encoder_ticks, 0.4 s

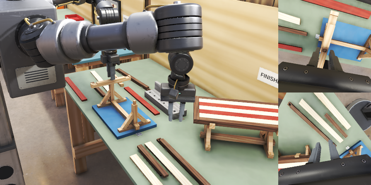R joints 115 55 -125 119 -70 5 93, 441 -389 208, 0 0 -100, -84 55 0, 24. L joints 101 15 -112 119 -69 0 12, 425 114 172, 0 0 -100, 0 -100 0, 28. Torso joints 821. Base. Camera -66 -1016 714, 44 77 -46, 87 -49 1
3351,2675,621,3400,1246,2105,3111,24,3192,2219,776,3401,1266,2048,2185,28,821,0,0,2048

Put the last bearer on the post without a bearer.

3351,2674,621,3400,1246,2105,3112,24,3213,2284,781,3393,1251,2076,2233,34,821,0,0,2048
